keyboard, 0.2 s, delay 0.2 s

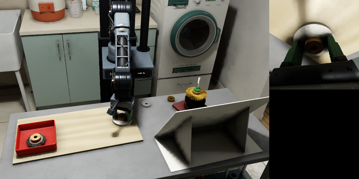R -25 776 917, 0 100 0, -96 0 27, 60. Camera 814, 2 57 82, 100 -4 0

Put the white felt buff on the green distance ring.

> x40
